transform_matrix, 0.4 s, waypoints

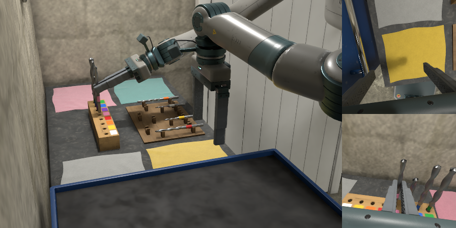R 839 -69 938, 89 24 -38, 25 -97 0, 10. L 531 263 954, 0 0 -100, 25 -97 0, 128. Camera 656 1120 1378, -4 -91 -41, -100 4 -1
right matrix: 0.369 0.255 0.894 0.839 0.096 -0.967 0.236 -0.069 0.924 -0.002 -0.381 0.938; gripper: 0.010
left matrix: 0.969 0.249 0.001 0.531 0.249 -0.969 -0.003 0.263 0.000 0.003 -1.000 0.954; gripper: 0.128

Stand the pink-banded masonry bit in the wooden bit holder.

right matrix: 0.370 0.255 0.894 0.840 0.096 -0.967 0.236 -0.068 0.924 -0.001 -0.382 0.934; gripper: 0.000
left matrix: 0.969 0.248 0.001 0.531 0.248 -0.969 -0.003 0.263 0.000 0.003 -1.000 0.954
